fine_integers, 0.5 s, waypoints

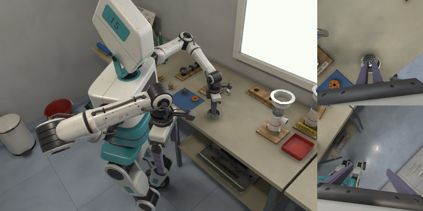R 335 -286 431, 0 0 -100, 0 -100 0, 128. L 377 352 44, 0 0 -100, 41 -91 0, 14. Base. Camera 564 -766 1133, -33 67 -67, 93 35 -11
33541,-28598,43123,-31413,14,-7,12800,37695,35223,4353,-30688,-6590,21,1352,0,0,0

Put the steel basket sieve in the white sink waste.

33532,-28616,43096,-31413,14,-7,12800,42143,36657,15978,-30937,-5519,-20,964,4,0,0
